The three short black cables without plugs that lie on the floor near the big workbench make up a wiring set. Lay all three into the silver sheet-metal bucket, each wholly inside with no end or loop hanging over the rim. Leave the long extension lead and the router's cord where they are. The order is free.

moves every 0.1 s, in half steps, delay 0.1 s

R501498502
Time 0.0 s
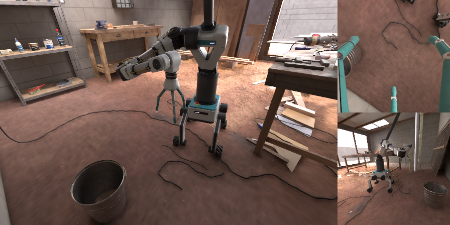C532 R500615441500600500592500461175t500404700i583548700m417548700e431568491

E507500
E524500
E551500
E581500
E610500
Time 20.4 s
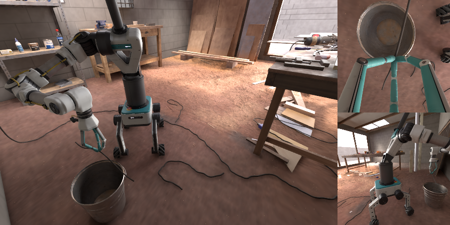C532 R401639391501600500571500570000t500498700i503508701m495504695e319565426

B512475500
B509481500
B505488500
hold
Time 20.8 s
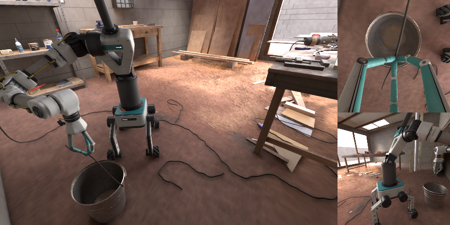C532 R393639387501600500571500570000t500498700i503508701m495504695e311565421

hold
hold
hold
hold
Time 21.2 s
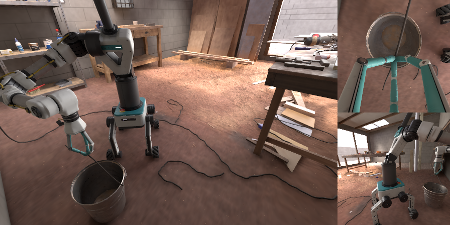C532 R393638387500600500571500570000t500498700i503508701m495504695e311565421

hold
hold
hold
hold
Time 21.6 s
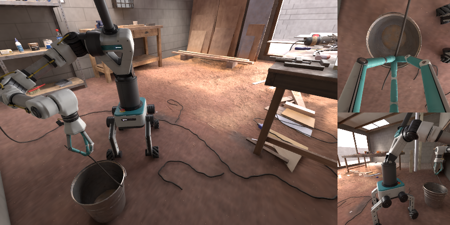C532 R393639387500600500571500570000t500498700i503508701m495504695e310565422

hold
R504514502
R506534505
R507552507
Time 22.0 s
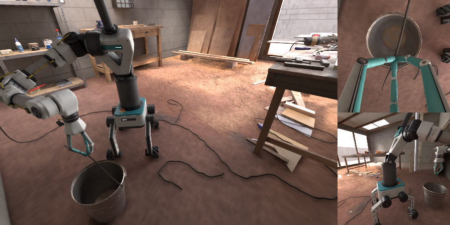C532 R393641387500600500571500570000t500498700i503508701m495504695e311566422

R509562507
R510568505
R509578507
R509588507
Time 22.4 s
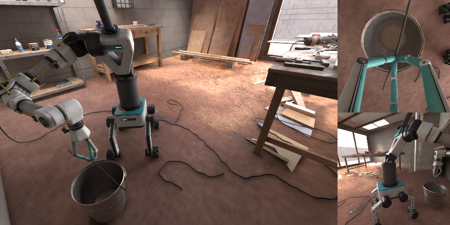C532 R395653388500600500571500570000t500498700i503508701m495504695e313571423

R509596507
R508604505
R504612504e525540512
R502618504
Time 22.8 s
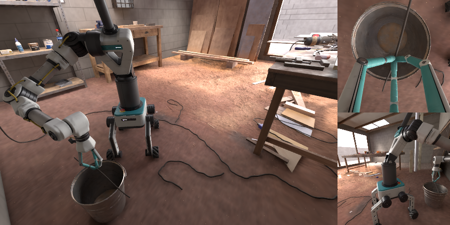C532 R396671389500600500571500570000t500498700i503508701m495504695e317579426

R502620502
R500622502
R502624502
R500622502
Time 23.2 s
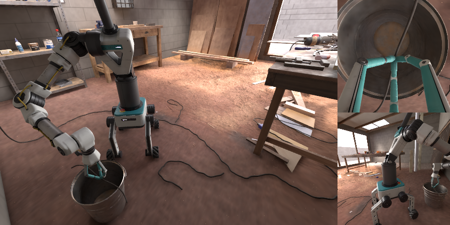C532 R396696389500600500571500570000t500498700i503508701m495504695e322587428

R500622502
R500616502
R502612502
R500602500e558540507
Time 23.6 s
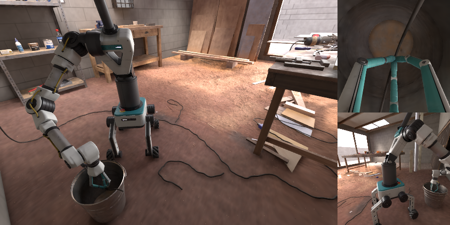C532 R396716389500600500571499570000t500498700i503508701m495504695e331595431

R500596500
R500586500
R500578502
R500568500
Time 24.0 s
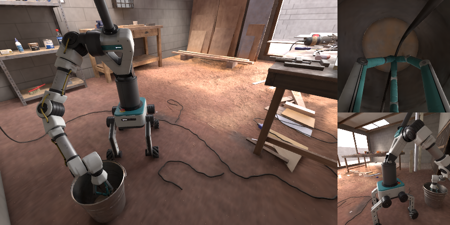C532 R396730389500600500571500570000t500498700i502508701m494504695e341601432

R500560502
R502552502
R500542500
R500526502
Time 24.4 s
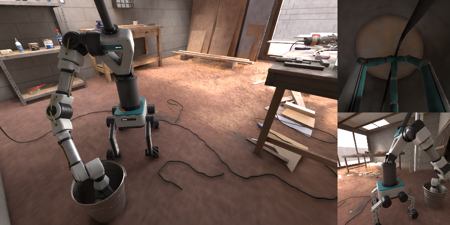C532 R396740389500600500571500570000t500498700i502508701m494504695e349605434

hold
hold
hold
hold
hold
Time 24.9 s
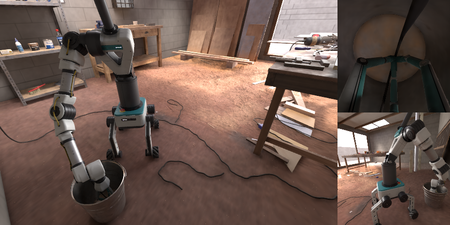C532 R396742389500600500571500570000t500498700i502508701m494504695e351605434

hold
R500496498
R500494498
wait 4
Rt500507496i489488493m499500501
Rt500490499i506497497m491505503
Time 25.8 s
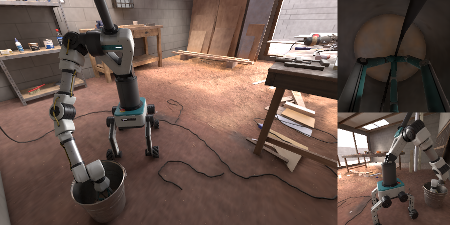C532 R396742389500600500571500570000t500498700i502508701m494504695e351605434

Rt500479500i517504499m485508505
Rt500478501i520506500
Rt500487501i514507501
hold
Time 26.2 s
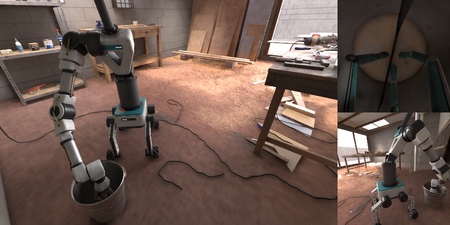C532 R396742389500600500571500570035t500475700i521512700m480512700e351605434

hold
R500494502t500501500
R500482502
R500464500
R500446500
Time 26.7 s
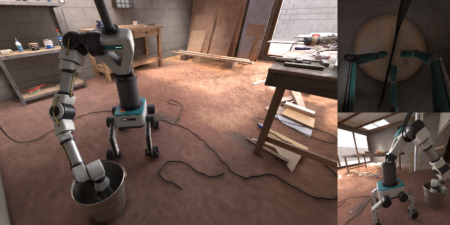C532 R396740389500600499571500570035t500476700i521512699m480512700e348604434

R500434500
R500422502
R500412500502500500500
R500400502
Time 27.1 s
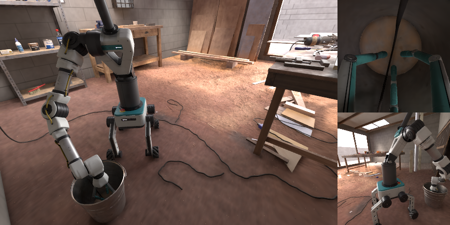C532 R396727389500600499571500570035t500476700i521512699m480512700e338600432

R502390502
R502376500502500502500
R502368500e448450477
R500362500e450446477
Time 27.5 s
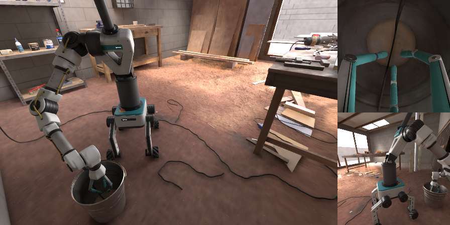C532 R396707389500600500571500570035t500476700i521512699m480512700e328592430

R500360502e454446480
R500358502e457448482
R502358500e464448481
R500360500
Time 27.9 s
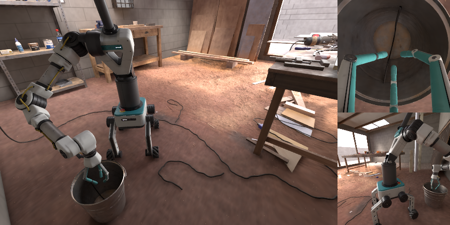C532 R396686389500600499572500570035t500476700i521512699m480512700e319583426

R502362500
R502368502
R502378502
R502390500
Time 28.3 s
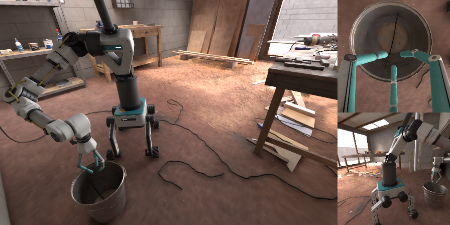C532 R396663389500600500572500570035t500476700i521512699m480512700e315574424

R502400500
R500414500e491466485
R500426502
R500450502
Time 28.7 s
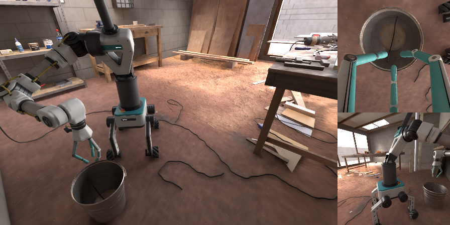C532 R396646389500600500571500570035t500476700i521512699m480512700e313568421

hold
hold
hold
R502498500
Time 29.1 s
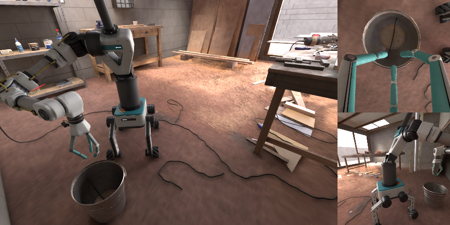C532 R396642389500600500571500570035t500476700i521512699m480512700e313567421

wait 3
R504498500
hold
hold
R500498502
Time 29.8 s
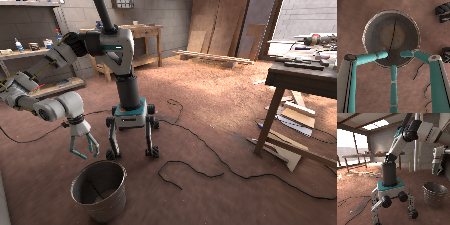C532 R397642389500600500571500570035t500476700i521512699m480512700e314567420

hold
hold
B499501501
B495504506
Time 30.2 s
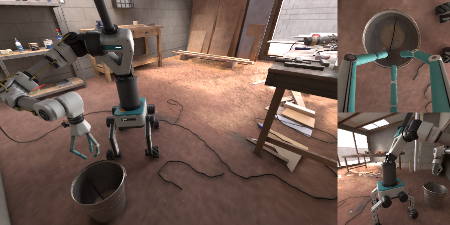C532 R397642389500600500571500570035t500476700i521512699m480512700e314567420

B490508513
B484512521
B478516528
B472520534
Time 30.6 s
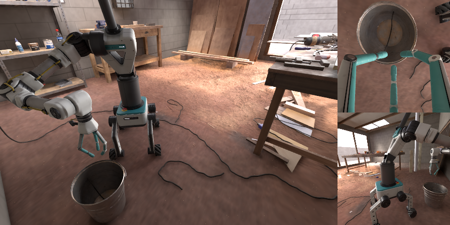C532 R409642394500600501567500574035t500476700i521512699m480512700e325567421

B467523540
B462526546
B458528552
B453531558
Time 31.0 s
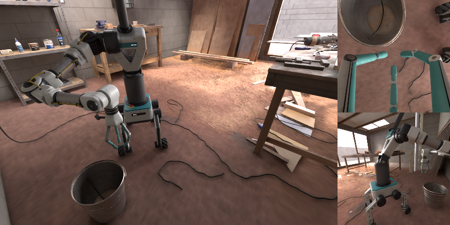C532 R437642411499600500557500582035t500476700i521512699m480512700e350567426

B449533563
B446536566
B443537570
B441539573
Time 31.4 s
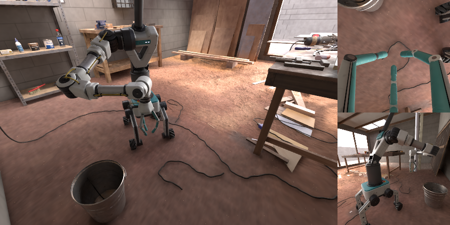C532 R474642440499600500540500591035t500476700i521512699m480512700e385567439

B439540575
B437541576
B436541577
R500496503 B436541578
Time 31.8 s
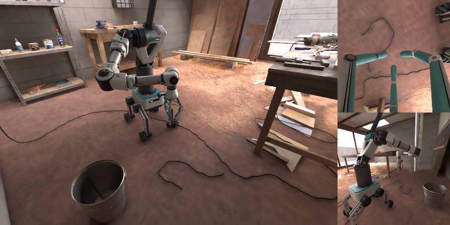C532 R512642489499600500516500599035t500476700i521512699m480512700e422567462

B437540577
B438540576
B440539574
B442538571
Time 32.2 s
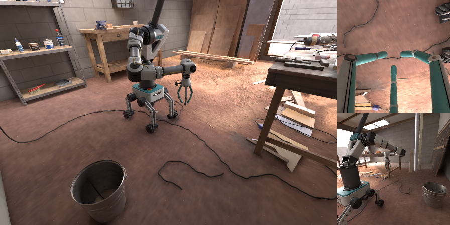C532 R534642538499600500494500600035t500476700i521512699m480512700e453567492

B444536568
B447535564
B451533560
B456530555
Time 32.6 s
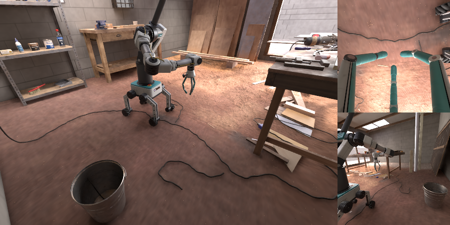C532 R543642577499600500478500598035t500476700i521512699m480512700e473567523

B460527550
B465524544
B470521538
B475517531
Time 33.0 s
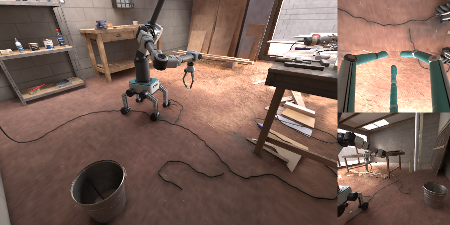C532 R547642612499600500464500593035t500476700i521512699m480512700e484567546

B481513524
B487510517
B492506510
hold
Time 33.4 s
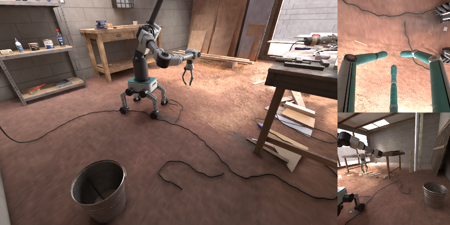C532 R546642622499600500460500592035t500476700i521512699m480512700e487567556

hold
hold
hold
hold
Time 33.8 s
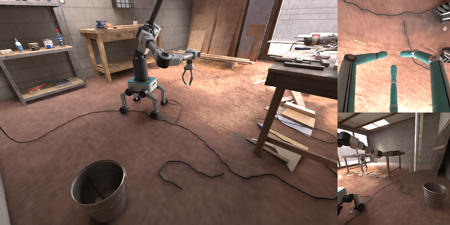C532 R546642622499600500460500592035t500476700i521512699m480512700e487567556

hold
hold
R490524501500476500500t500496500i503502500m496502500
R480554497500448500500t500493500i506503500m493504500
R472578496500418500500t500493500
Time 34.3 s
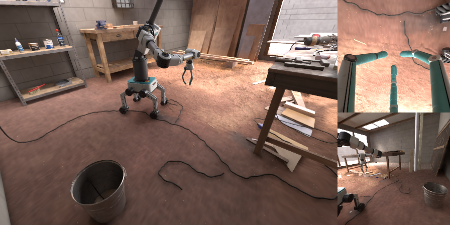C532 R545646622499600500450500586042t500472700i524514699m476514700e486568556

R470584496500402500500i503502500
R470582496500392500500
R472578496500388500500e489504497
R474572495500388500500e495500497
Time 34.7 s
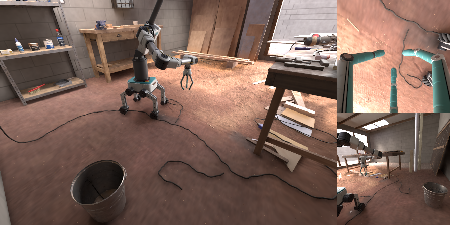C532 R541659622499600499413500549050t500468700i527516699m473516700e483570556

R474566497502388499500e498500499
R476564496502388499500e498502501
R478562496502388499500e501502502
R479560498500386500500
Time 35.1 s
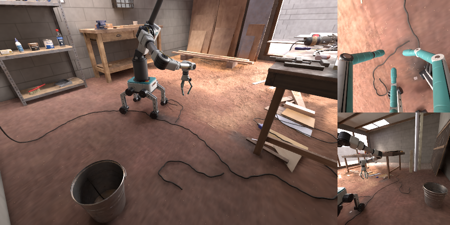C532 R536672621499600500403499476050t500468700i527516699m473516700e483570555

R477560498500386500500
R477560498500388500500
R478560496502388499500
R478560496502388499500e513502509
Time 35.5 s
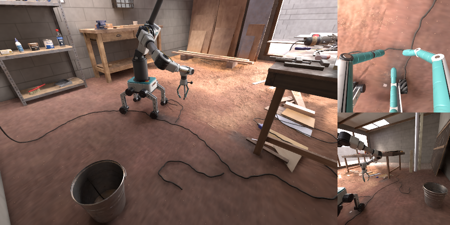C532 R533682620500600499433499426050t500468700i527516699m473516700e484571557

R479560498502388499500
R479562498500388500500
R476564496500388500500
R474568495500388500500
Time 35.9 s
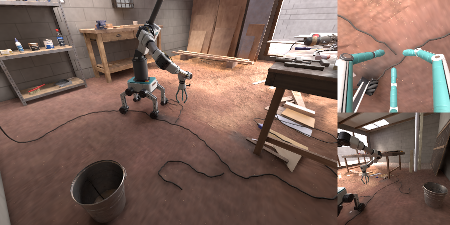C532 R529693619500600500494500400050t500468700i527516699m473516700e487571559

R474572495500388500500e522512521
R472578497500386500500
R470584496500390500500
R467590495502402499500
